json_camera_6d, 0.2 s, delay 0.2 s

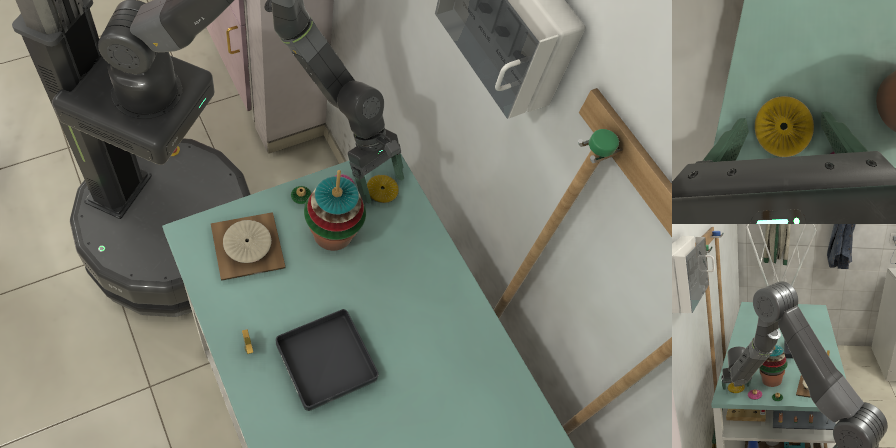R 107 -87 1709, 24 75 62, -77 53 -35, 90. Base. Camera 1454, 5 -49 -87
{"arm": {"position": [0.107, -0.087, 1.709], "rotation": [0.593, 0.390, -0.705, -0.769, 0.534, -0.351], "gripper": 0.090}, "base": [0.000, 0.000, 0.000]}

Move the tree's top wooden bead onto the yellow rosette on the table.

{"arm": {"position": [0.110, -0.125, 1.640], "rotation": [0.512, 0.437, -0.740, -0.835, 0.455, -0.309], "gripper": 0.050}, "base": [0.000, 0.000, 0.000]}
